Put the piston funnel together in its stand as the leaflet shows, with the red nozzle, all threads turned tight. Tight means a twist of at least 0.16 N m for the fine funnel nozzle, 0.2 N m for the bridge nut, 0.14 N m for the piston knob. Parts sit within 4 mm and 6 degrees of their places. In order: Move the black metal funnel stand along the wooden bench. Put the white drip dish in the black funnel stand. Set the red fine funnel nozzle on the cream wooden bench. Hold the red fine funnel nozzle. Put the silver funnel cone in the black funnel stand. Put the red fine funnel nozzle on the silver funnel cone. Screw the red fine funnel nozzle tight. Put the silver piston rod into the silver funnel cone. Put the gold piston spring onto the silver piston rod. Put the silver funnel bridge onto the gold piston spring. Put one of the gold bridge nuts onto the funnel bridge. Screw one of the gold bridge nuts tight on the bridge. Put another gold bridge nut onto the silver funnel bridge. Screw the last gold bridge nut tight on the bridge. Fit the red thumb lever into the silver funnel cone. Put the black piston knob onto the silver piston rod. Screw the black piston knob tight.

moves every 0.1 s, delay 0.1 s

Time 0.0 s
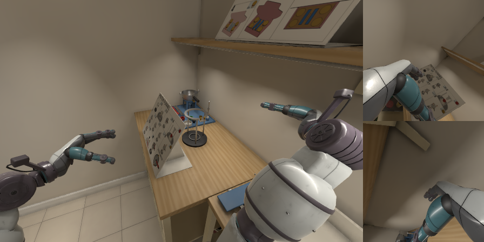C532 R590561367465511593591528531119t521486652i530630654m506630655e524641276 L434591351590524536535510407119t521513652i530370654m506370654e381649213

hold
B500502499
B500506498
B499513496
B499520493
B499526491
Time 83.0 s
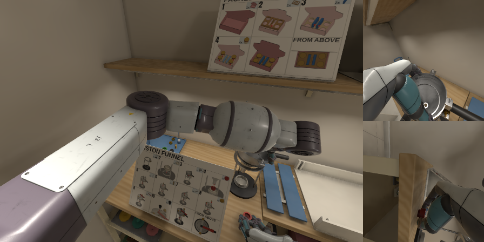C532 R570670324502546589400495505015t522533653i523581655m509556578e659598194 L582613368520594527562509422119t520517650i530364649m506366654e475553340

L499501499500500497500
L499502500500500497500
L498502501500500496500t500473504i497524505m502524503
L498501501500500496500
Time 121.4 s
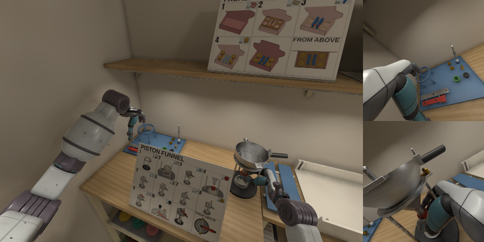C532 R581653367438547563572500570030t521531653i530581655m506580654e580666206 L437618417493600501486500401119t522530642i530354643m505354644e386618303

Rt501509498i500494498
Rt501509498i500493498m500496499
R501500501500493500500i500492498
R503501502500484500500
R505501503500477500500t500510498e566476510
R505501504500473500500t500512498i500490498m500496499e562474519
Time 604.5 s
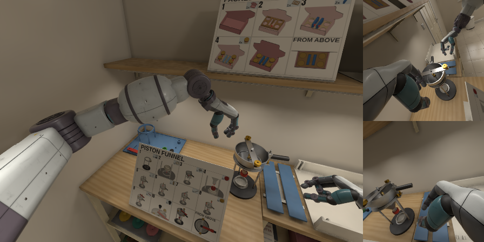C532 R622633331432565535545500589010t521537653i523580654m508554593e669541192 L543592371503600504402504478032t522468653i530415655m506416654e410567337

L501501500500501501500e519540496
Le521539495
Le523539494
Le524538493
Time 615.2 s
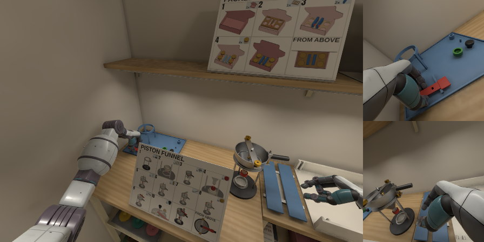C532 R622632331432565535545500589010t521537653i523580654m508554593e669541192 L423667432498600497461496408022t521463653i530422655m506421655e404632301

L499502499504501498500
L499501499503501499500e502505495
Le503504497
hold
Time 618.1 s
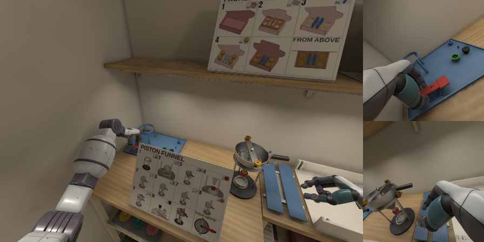C532 R622632331432565535545500589010t521537653i523580654m508554593e669541192 L425660430500600501460501408018t521461653i529423654m506423654e403635298

L527476490500499500500
L535468486
L539465485500499500500
L540464484499498500500
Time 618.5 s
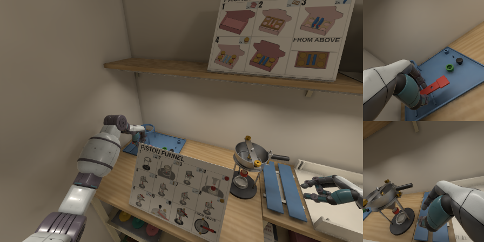C532 R622632331432565535545500589010t521537653i523580654m508554593e669541192 L436650426500600502461502408018t521461653i529423654m506423654e405636297

L540463485
L540463485499499500500
L540463485500498500500
L541464484
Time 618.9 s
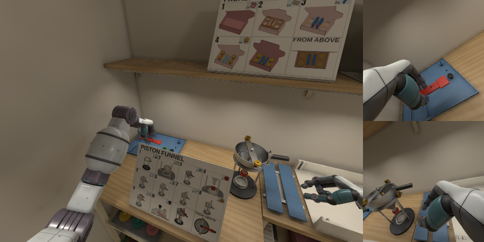C532 R622632331432565535545500589010t521537653i523580654m508554593e669541192 L452634419500600502464502407018t521461653i529423654m506423654e410636300

L541464484499499500500
L540463484499498500500
L542466484t500490498e527494515
L544470484499498500500
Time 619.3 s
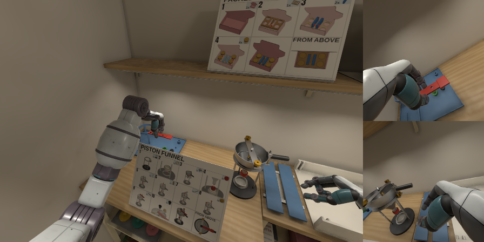C532 R622632331432565535545500589010t521537653i523580654m508554593e669541192 L469620412500600502466502406018t521461653i529423654m506423654e418634305

L548474484499498500500
L549479484500498500500
L548484484500498500500e513490513
L538490487499498500500e505490511
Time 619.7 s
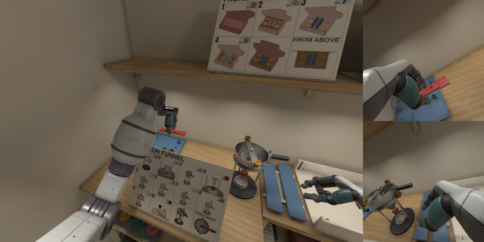C532 R622633331432565535545500589010t521537653i523580654m508554593e669541192 L488610405500600502469502405018t521461654i529423654m506422655e430632310

L525493492e506493507
L512498496e507499502
hold
L500501500500500499500
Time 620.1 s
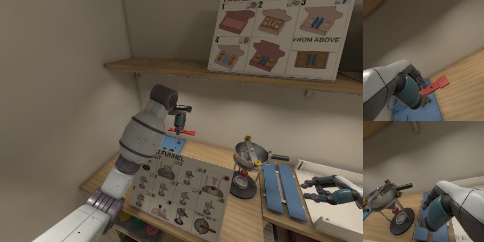C532 R622632331432565535545500589010t521537653i523580654m508554593e669541192 L498608402500600501471501404018t521461654i529423654m506422655e433629313

hold
hold
L500500500e484491505
Le468482509
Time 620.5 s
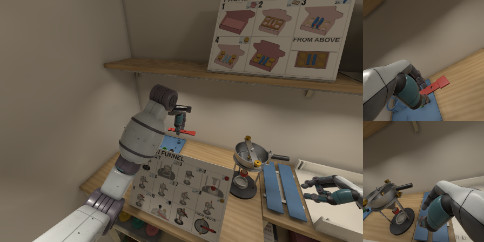C532 R622632331432565535545500589010t521537653i523580654m508554593e669541192 L498608402501600501471501404018t521461654i529423654m506422655e433630313

Le460476511
Le461475510
Le462473509
Le464470509
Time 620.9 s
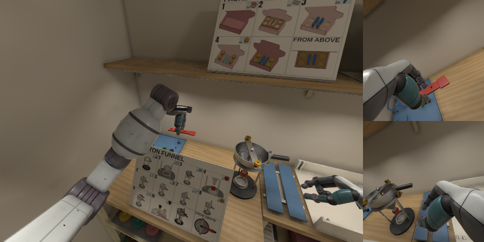C532 R622632331432565535545500589010t521537653i523580654m508554593e669541192 L498608402500600502471501404018t521461654i529423654m506422655e419621316

Le466469509
Le468468508
Le470467508
Le472464507
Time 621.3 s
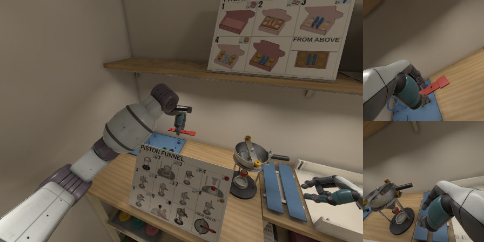C532 R622632331432565535545500589010t521537653i523580654m508554593e669541192 L498608402500600502471501404018t521461654i529423654m506422655e405609320

Le475464506
Le477463506
Le479463505
Le481463505
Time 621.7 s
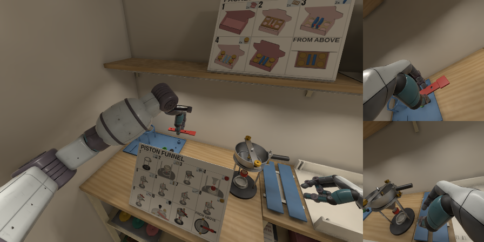C532 R622632331432565535545500589010t521537653i523580654m508554593e669541192 L498608402500600502470502404018t521461654i529423654m506422655e395595323

Le483461505
Le485462504
Le487462503
Le490462503
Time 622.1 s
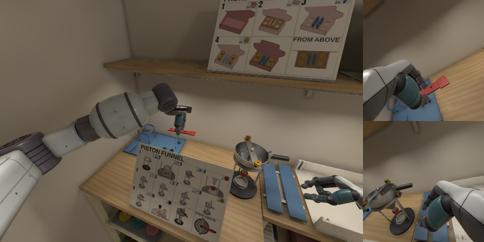C532 R622632331432565535545500589010t521537653i523580654m508554593e669541192 L498608402500600502470502405018t521461654i529423654m506422655e388579325

Le492467502
hold
hold
hold
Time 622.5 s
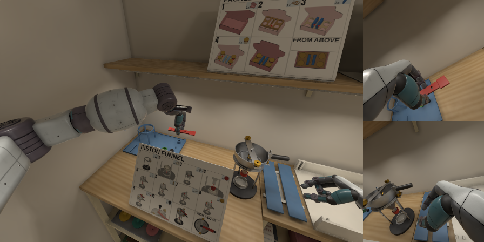C532 R622632331432565535545500589010t521537653i523580654m508554593e669541192 L498608402500600502470502405018t521461654i529423654m506422655e385567326

hold
hold
L508499497500499500500
L517498494
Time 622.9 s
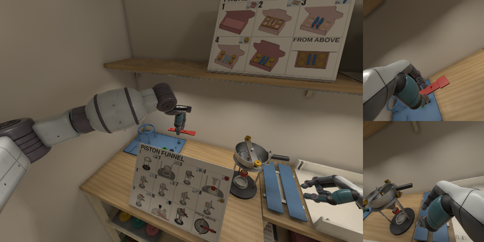C532 R622632331432565535545500589010t521537653i523580654m508554593e669541192 L498608402501600502470502404018t521461654i529423654m506422655e385567326

L533497490500498500500e523498514
L544496487500497500500e533497518
L552495484e540497520
L553494483500498500500e543498519
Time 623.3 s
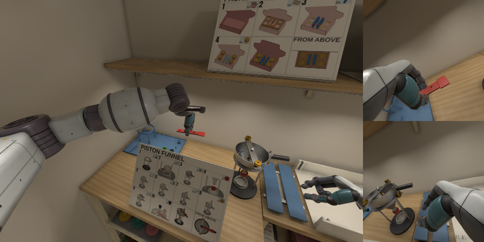C532 R622632330432565534545500589010t521537653i523580654m508554593e669541192 L512606397501600501474502404018t521461654i529423654m506422655e394567331

L553495483500497501500e546498518
L553495483500497500500t499490497i501505499e548498516
L553494483500497500500e548497514
L552495482e548498512
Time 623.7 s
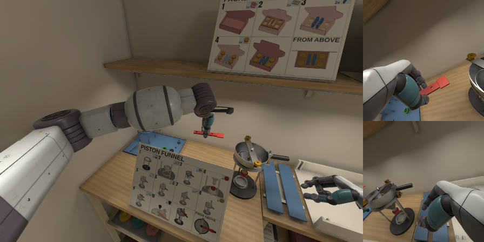C532 R622632331432565535545500589010t521537653i523580654m508554593e669541192 L534604391501600501477502403018t520461653i530423655m506422655e412566338

L552495481500498500500e548498511
L551494480500498500500e548496508
L551495479500498500500e549496506
L551495478e549496504
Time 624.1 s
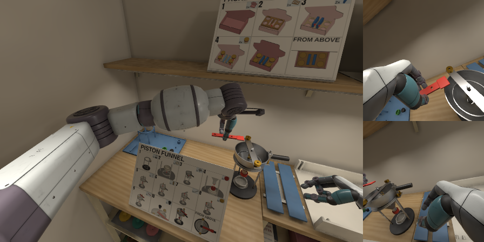C532 R622632331432565534545500589010t521537653i523580654m508554593e669541192 L554602383501600501480501402018t520460653i531423655m506422655e432565342

L550496478501499500500e550496502
L550495478501498500500e550496500
L549494478t501491497e550495498
L547497479500499500500e547497496
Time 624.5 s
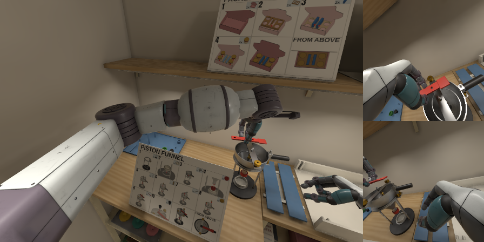C532 R622632331432565535545500589010t521537653i523580654m508554593e669541192 L575600374501600501483501402018t520460653i531423655m506422655e452563343

L539501482500499500500e540499495
L530504487e530500495
L516507493
L506506497
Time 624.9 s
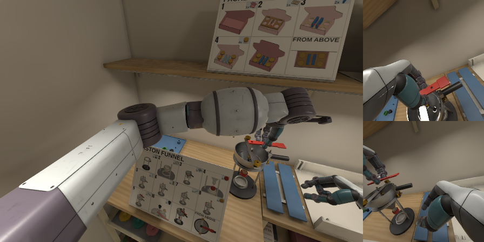C532 R621632331432565535545500589010t521537653i523580654m508554593e669541192 L590601367500600501484501401018t520460653i531423655m506422655e469562341

hold
L499501500
hold
hold
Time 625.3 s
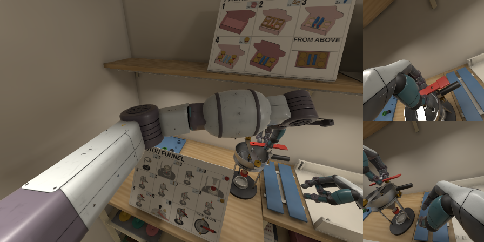C532 R622632331432565535545500589010t521537653i523580654m508554593e669541192 L590602366501600501484501401018t520460653i531423655m506422655e471563341

L501501499
L500503499500499500500
L500505499
L501507499500499500500
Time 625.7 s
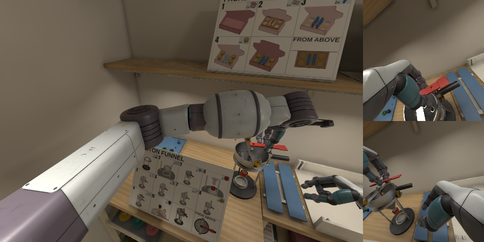C532 R622632331432565535545500589010t521537653i523580654m508554593e669541192 L590603366501600501484501401018t520460653i531423655m506422655e470564341

L501506498
L501504498
Lt502491498i499506498
hold
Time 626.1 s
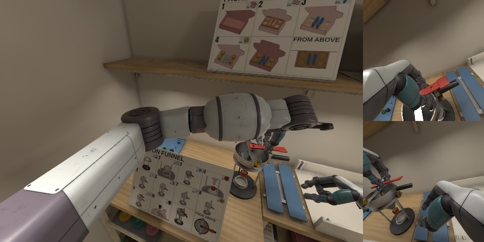C532 R622632331432565535545500589010t521537653i523580654m508554593e669541192 L591605365501600501485501401018t520460653i531423655m506422655e471565340

hold
L500501501
L500502501
L500503500
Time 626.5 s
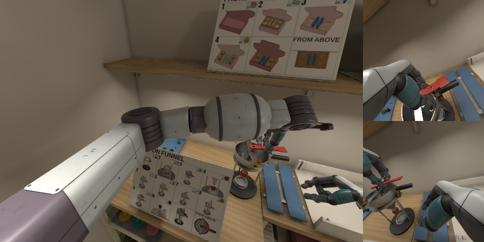C532 R622632331432565535545500589010t521537653i523580654m508554593e669541192 L591605366501600501485501401018t521461653i530423654m506422655e471565340

L500503500
L500503500
L499504500
L500504500
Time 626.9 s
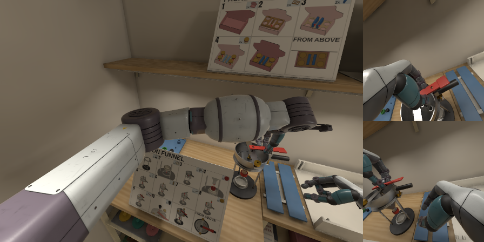C532 R622632331432565535545500589010t521537653i523580654m508554593e669541192 L591606366501600501485501401018t521461653i530423654m506422655e471566340

L500504500
hold
L500502500
hold
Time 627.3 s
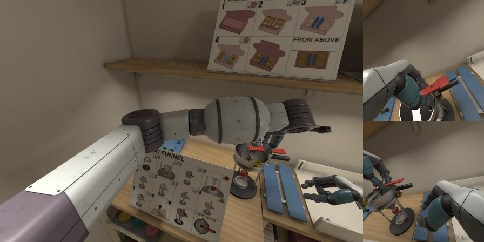C532 R622632331432565535545500589010t521537653i523580654m508554593e669541192 L591608366501600501485501401018t521461653i530423654m506422655e471567340

hold
hold
L500501499
L500502499
L500504500
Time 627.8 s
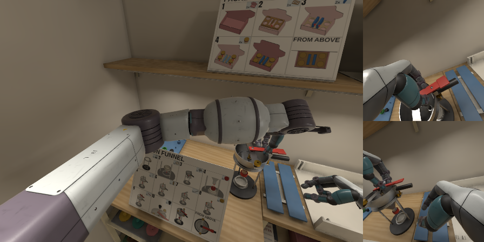C532 R622632331432565535545500589010t521537653i523580654m508554593e669541192 L591608366501600501485501401018t521461653i530423654m506422655e471567340

L500505500
L500505500
L500504500
L500503500
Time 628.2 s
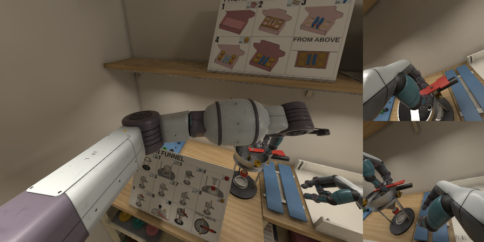C532 R622632331432565535545500589010t521537653i523580654m508554593e669541192 L591610366500600501485501401018t521461653i530423654m506423654e471568340

hold
hold
hold
Lt500495499i500503499m500502499
Lt499500500i500501500m500501500
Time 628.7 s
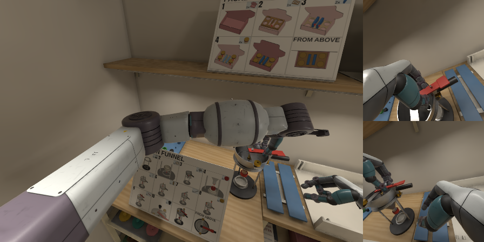C532 R622632331432565535545500589010t521537653i523580654m508554593e669541192 L591610366501600501485501401018t521461653i530423654m506423655e471568340

Lt500501500i500499500m500499500
hold
Lt500501500i500499500m500498500
Li500498500
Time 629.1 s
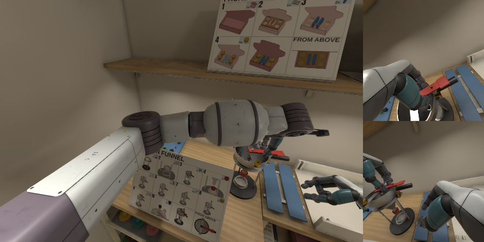C532 R622632331432565535545500589010t521537653i523580654m508554593e669541192 L591610366501600501485501401021t521463653i530422655m506422655e471568340

Lt500502500i500497500m500498500
Li500498500m500498500
hold
hold
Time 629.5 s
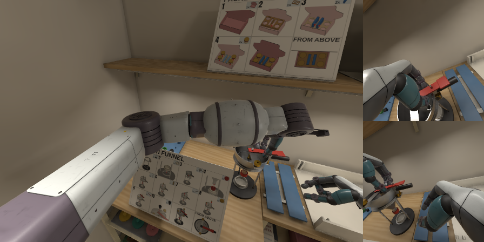C532 R622632331432565535545500589010t521537653i523580654m508554593e669541192 L591610366501600501485501401025t521465653i530419655m506419655e471568340

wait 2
L500495500t501503500i500497500m500497500
L499489500t501504500i500496500
L496479502m500497500e496486502
L488475504500501500500t500502500e488484504
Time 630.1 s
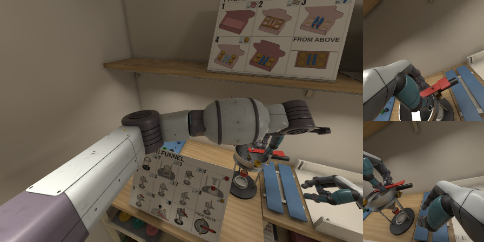C532 R622632331432565535545500589010t521537653i523580654m508554593e669541192 L591608365501600501485501401031t522468653i530416655m506416655e471568340

L472482509501505500500e468490506
L455498513501508500500e449501507
L445505517500509500500e438506506
L443505518500509500500e436506502
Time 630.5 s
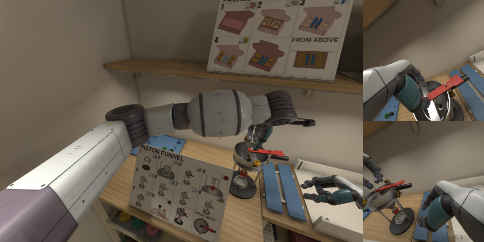C532 R622633331432565535545500589010t521537653i523580654m508554593e668541193 L578603370500600503477503403033t522469653i530415655m506415655e459564343

L445505518500510500500e437505498
L447506517500510500500e438504495
L448511518500510500500e440506492
L449514520500510500500e443508489
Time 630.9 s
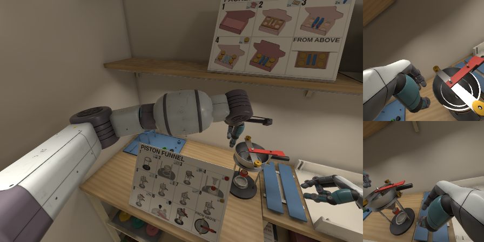C532 R622632331432565535545500589010t521537653i523580654m508554593e669541192 L556605377501600504464504407033t522469653i530415655m506415655e433566342

L451517524500512500500e446508487
L454521526499514500500e450509485
L457527526499516500500e456511484
L459527528499516500500e462510484
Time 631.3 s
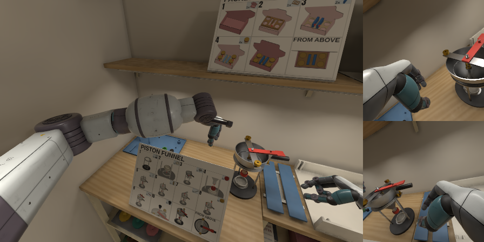C532 R622632331432565534545500589010t521537653i523580654m508554593e669541192 L536613387501600503448503415033t522469653i530415655m506415655e411569337

L461529529499516500500e467509485
L461531529499516500500e473510487
L461530529499515499500e477509488
L461530529499515499500
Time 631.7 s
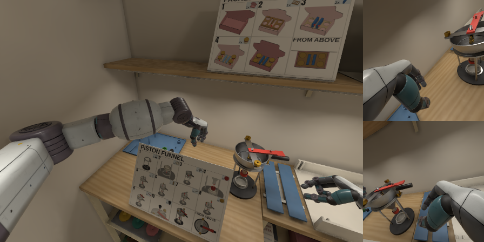C532 R622632331432565535545500589010t521537653i523580654m508554593e669541192 L520624398500600502429502429033t522469653i530415655m506415655e398573332

L461530529499515500500
L462530529500516500500
L462530529500516500500
L461531529500516500500
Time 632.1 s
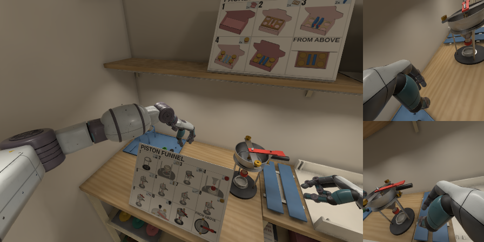C532 R622632331432565535545500589010t521537653i523580654m508554593e669541192 L505637410501600501415501447033t522469653i530415655m506415655e392577328

L461530529500515500500
L463530528500515501500e512513502
L469530523500513501500e515512504
L477528517500510501500e516511504
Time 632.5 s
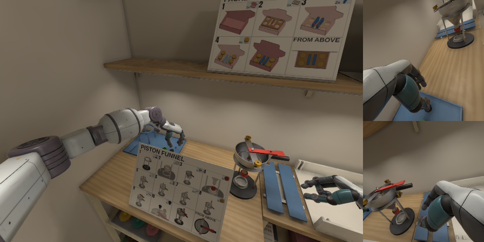C532 R622632331432565535545500589010t521537653i523580654m508554593e669541192 L489649422500600500406500466033t522469653i530415655m506415655e394583327

L487523509500505501500
L496514504
L499506501
L500503499
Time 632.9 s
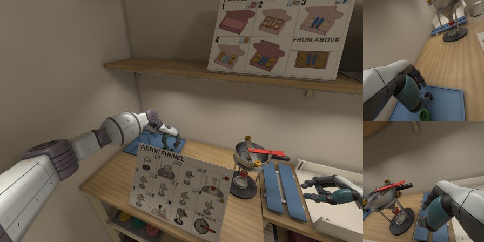C532 R622632331432565535545500589010t521537653i523580654m508554593e669541192 L484657426500600500404500472033t522469653i530415655m506415655e399587328

hold
hold
hold
Le498490503
Le497481506
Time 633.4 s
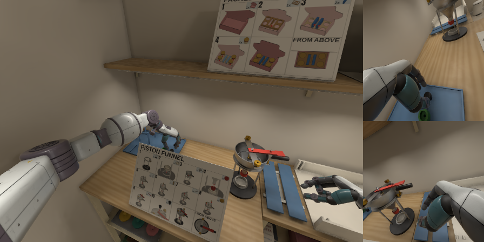C532 R622633331432565535545500589010t521537653i523580654m508554593e669541192 L484657425500600500404500472033t522469653i530415655m506415655e399588328

Le498476507
Le499477506
Le500477506
L500500500e501477506
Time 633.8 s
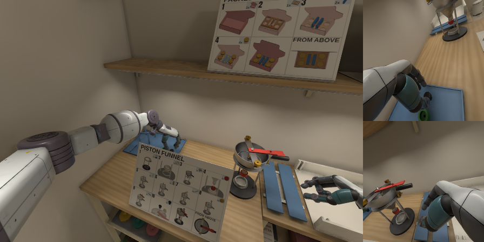C532 R622632331432565535545500589010t521537653i523580654m508554593e669541192 L485657425500600500404500472033t522469653i530415655m506415655e398579330

Le502478507
Le503478506
Le503481505
hold
